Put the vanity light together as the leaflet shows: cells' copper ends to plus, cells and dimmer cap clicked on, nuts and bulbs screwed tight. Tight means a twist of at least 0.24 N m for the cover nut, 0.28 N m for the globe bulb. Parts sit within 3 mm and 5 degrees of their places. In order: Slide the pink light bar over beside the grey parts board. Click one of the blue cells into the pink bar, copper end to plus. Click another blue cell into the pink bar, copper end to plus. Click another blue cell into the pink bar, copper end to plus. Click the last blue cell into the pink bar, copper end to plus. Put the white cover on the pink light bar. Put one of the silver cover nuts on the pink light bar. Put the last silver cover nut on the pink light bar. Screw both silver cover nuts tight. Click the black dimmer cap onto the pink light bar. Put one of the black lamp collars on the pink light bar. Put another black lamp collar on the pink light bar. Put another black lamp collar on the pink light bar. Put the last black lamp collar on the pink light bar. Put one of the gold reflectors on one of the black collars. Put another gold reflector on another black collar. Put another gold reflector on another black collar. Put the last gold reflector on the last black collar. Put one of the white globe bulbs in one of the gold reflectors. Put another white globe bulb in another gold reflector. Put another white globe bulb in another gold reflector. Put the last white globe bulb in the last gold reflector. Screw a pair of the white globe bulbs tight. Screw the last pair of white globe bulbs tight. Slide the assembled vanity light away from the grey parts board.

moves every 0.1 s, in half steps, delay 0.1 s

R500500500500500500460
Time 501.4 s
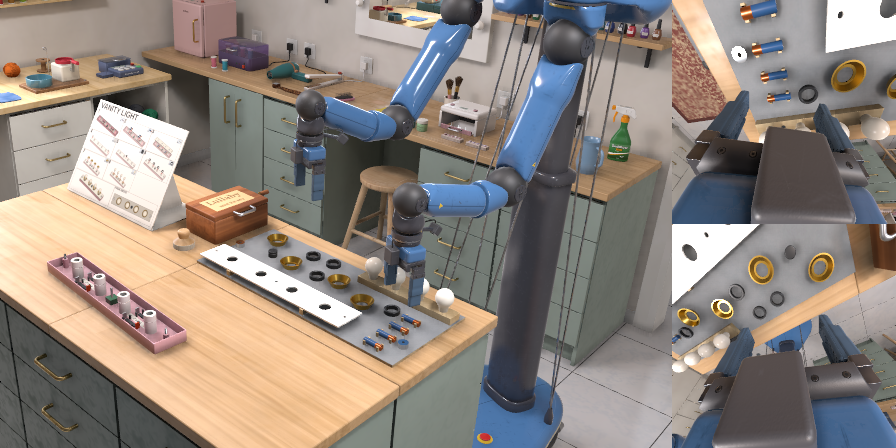C525 R490699728500600500455500589094e548665777 L547725645500600500455500589094e610676693

R493500513500504504460 L500488500498500502500
R478498536499510508460 L498468500495500508500
R464498561497516512460 L498446500491500511500
R451498581496520518473 L496428498488500515500
R446500591496522520500 L496418498486500519500
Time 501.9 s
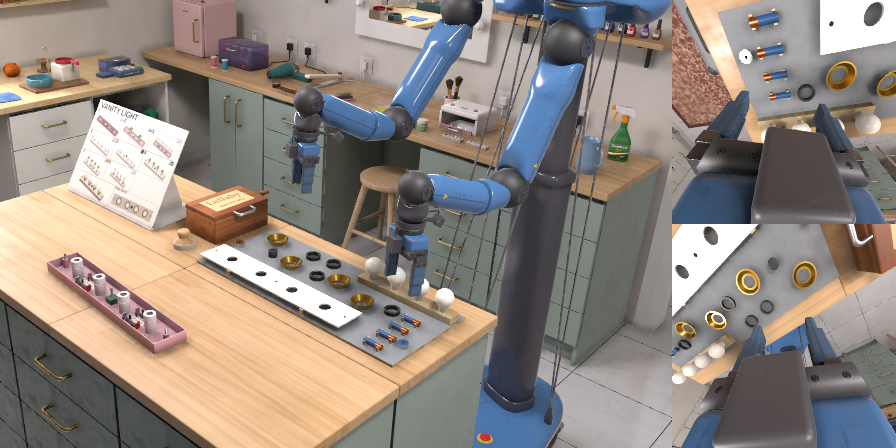C525 R483699740490600498465498594046e549669783 L546714645491599494455501589094e612677695

R446500591496522520500 L496416498486500519500
R452498577494520517500 L496432498488500515500
R464498557497516514500 L496450498493500511500
R478500534499510510500 L498472498495500506500
L500488498
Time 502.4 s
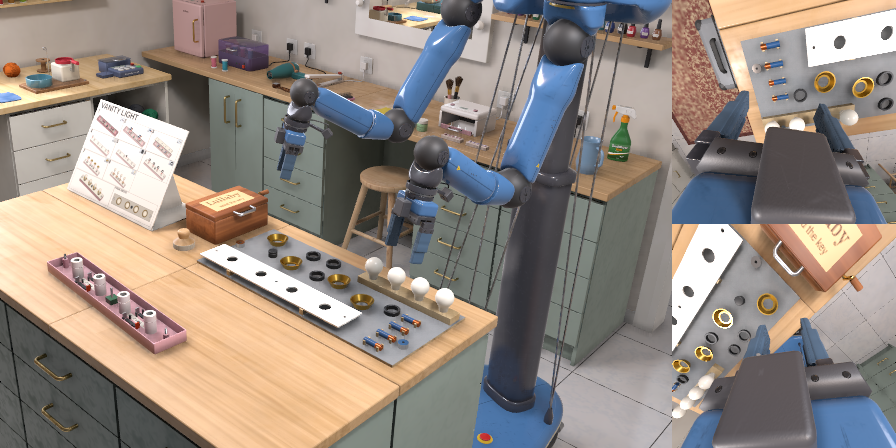C525 R471699758476597497481498598046e551673793 L545697644479597485454504589094e614678696

L500498498
hold
R500498500 L500500500
B500499502
B500497509
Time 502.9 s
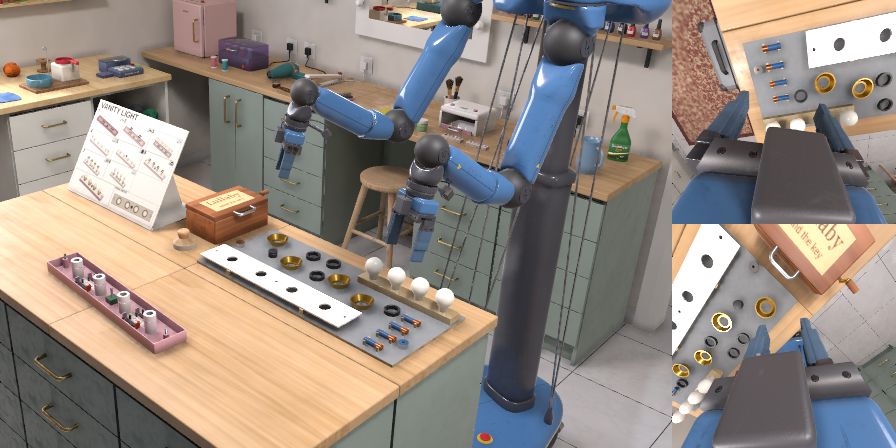C525 R471699758476597497481498598046e551673793 L545697644479597484454505589094e614678696

B500494517
B500490526
B500487534
B501484542
B501481549
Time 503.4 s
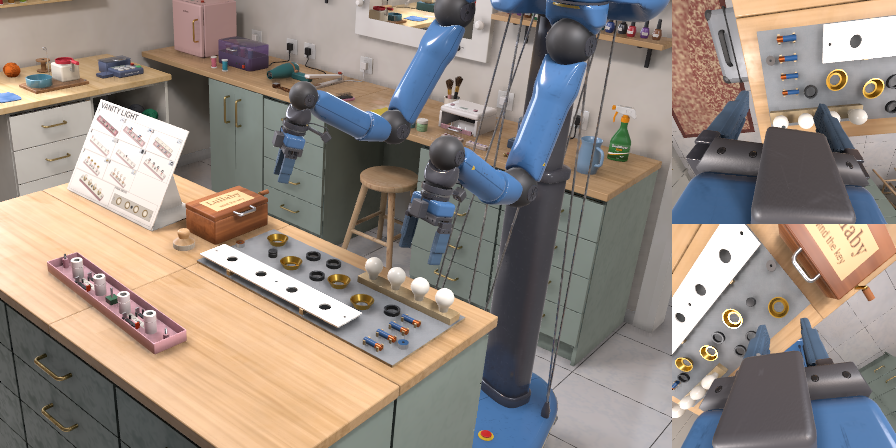C525 R471699745476597495471498596046e547673789 L557697640481597482445504583094e619678700

B501479556
B501477562
B501475567
B502474572
B502473575
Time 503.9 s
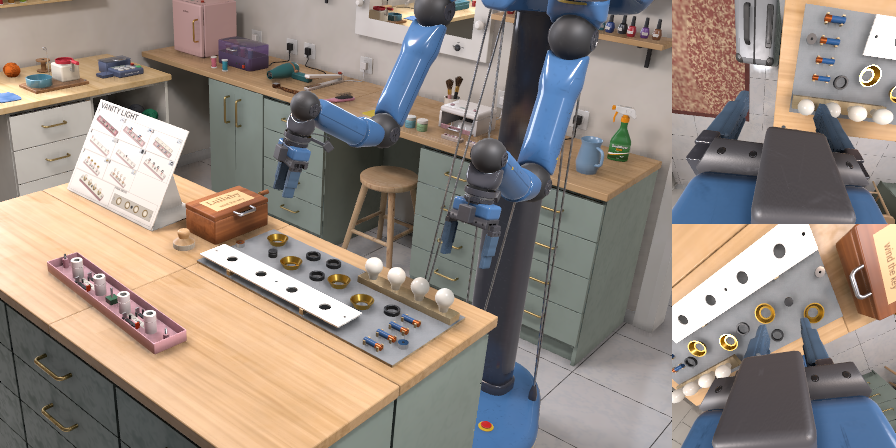C525 R476699718478597489448498586046e539673778 L585697637486597478426504567094e630678709

B502471578
B502470580
B502470580
B502470580
B502471580
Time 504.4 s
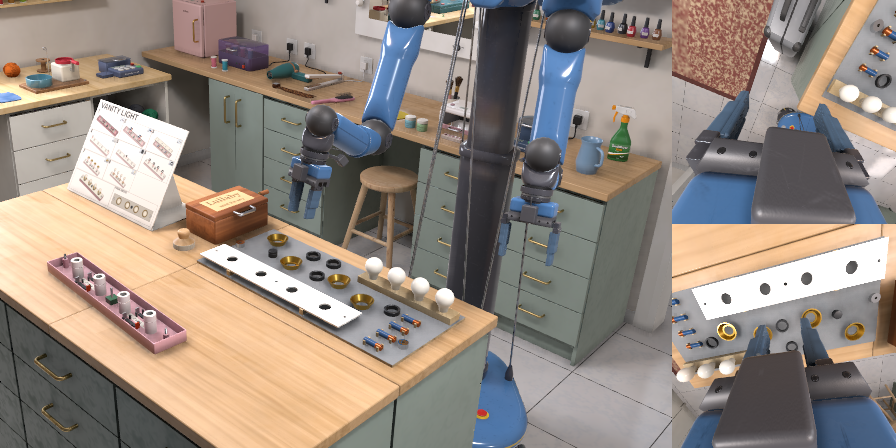C525 R490699686482597483425498566046e532673762 L619697642493597475409504542094e641678725

B502472578
B502472575
B502473571
B502475567
B501478562
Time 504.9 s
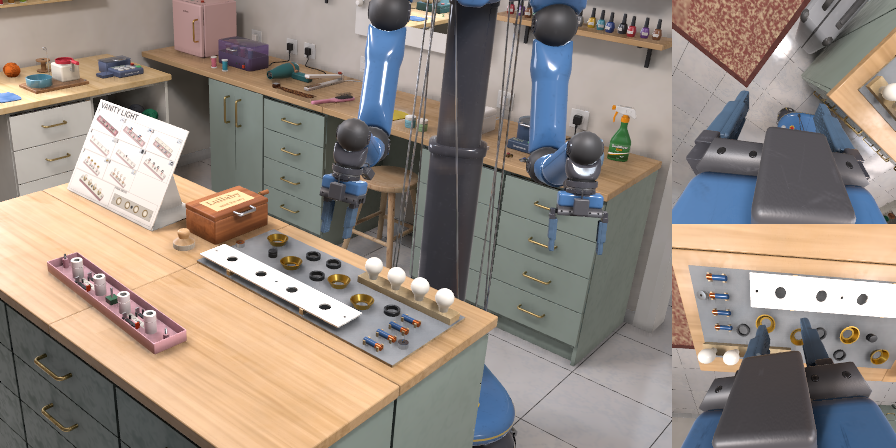C525 R512699662488597479409498542046e531673747 L648697655500597474401504515094e645678741

B501480556
B501482549
B500485541
B500488534
B500490526
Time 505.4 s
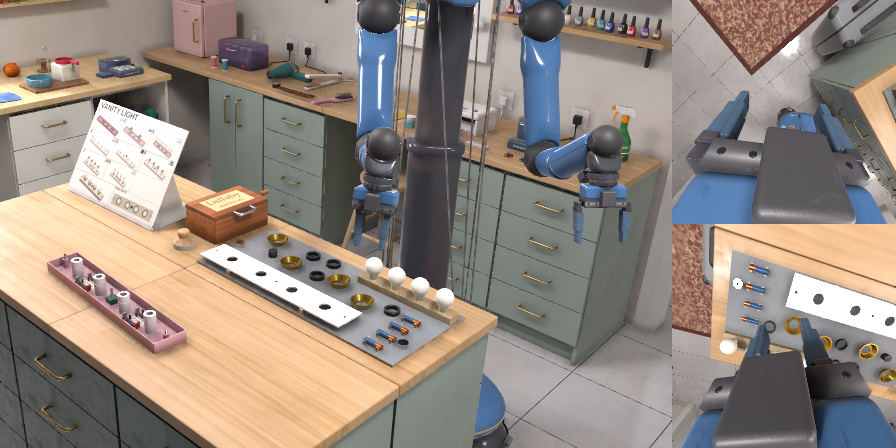C525 R529699650492597477403498525046e533673737 L664697668505597474400504497094e646678752

B500493517
B500497508
hold
R502500500
hold
